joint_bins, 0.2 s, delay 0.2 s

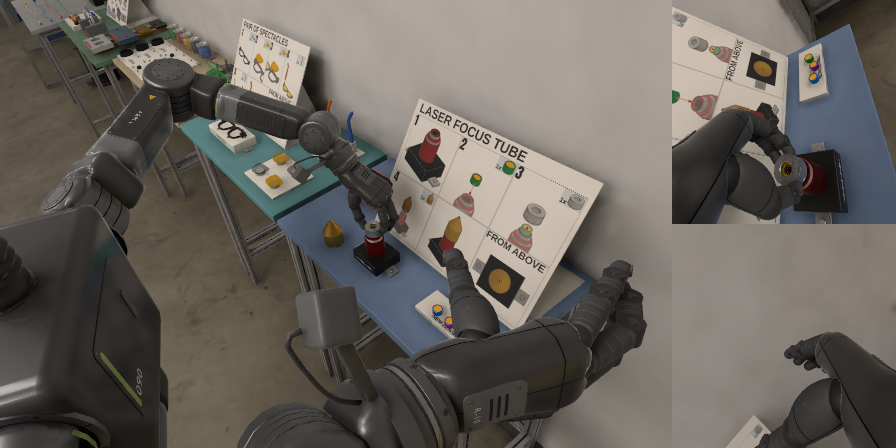R joints 62 62 -21 131 -129 67 -58, 469 -211 472, 59 79 -18, 80 -59 6, 96, tips 15 -12 123, 21 106 124, 4 106 125, -13 107 122, -28 104 102. L joints 110 65 -124 102 109 -37 -22, 476 283 99, 0 0 -100, -68 73 0, 25, tips 16 -27 124, 24 -68 125, 6 -67 125, -10 -42 56, -22 -42 51. Torso joints 327. Base. Camera 297 -415 756, 11 74 -66, 95 -27 -14

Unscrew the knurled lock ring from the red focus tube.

128 128 128 128 128 128 128 255 128 128 128 128 128 128 128 128 128 128 128 128 128 128 128 112 132 150 144 62 103 224 26 128 128 128 128 128 128 128 128 128 128 128 128 128 128 128 128 128 128 128
